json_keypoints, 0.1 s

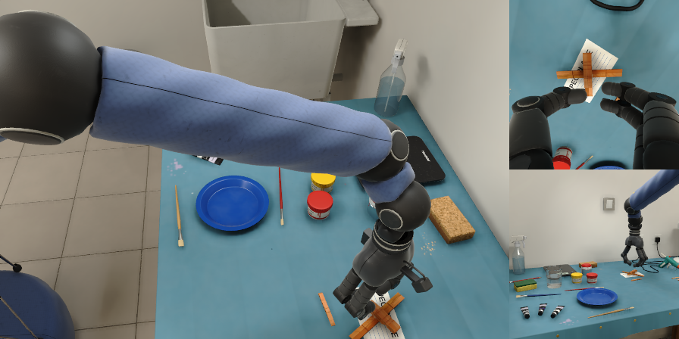R 536 -1020 61, 0 -1 -100, -95 32 0, 21, tips 0 -23 159, 15 20 160, -15 21 161. Camera 77 -1113 817, 55 44 -71, 62 -79 -1
{"arm": {"points": [536.8, -1019.6, 180.9, 556.0, -1026.9, 60.9, 517.0, -1013.6, 60.9], "thumb": [0.0, -22.9, 158.6], "index": [15.2, 20.4, 159.8], "middle": [-15.2, 21.2, 160.8]}}

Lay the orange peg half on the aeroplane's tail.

{"arm": {"points": [525.5, -987.7, 192.5, 543.4, -996.9, 72.4, 506.2, -978.7, 72.6], "thumb": [0.0, -22.7, 158.7], "index": [15.2, 20.2, 160.2], "middle": [-15.2, 20.7, 159.7]}}
